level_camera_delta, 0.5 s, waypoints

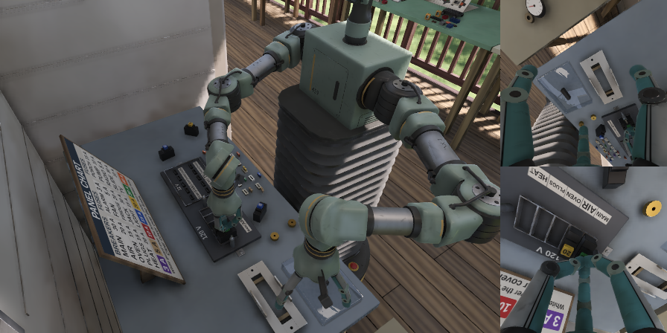R -77 817 602, -1 100 -1, 53 0 -85, 0, tips 0 -5 145, 6 3 145, -4 4 145. L 128 702 355, 0 100 0, -85 0 -52, 142, tips 0 82 147, 71 -41 147, -71 -41 147. Base. Camera 901, 0 69 72, 100 1 0

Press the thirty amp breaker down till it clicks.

R499494499502500499554t500532475i462478459m539476458 L476526575500526500471t500483500i482510500m518510500 B500500500
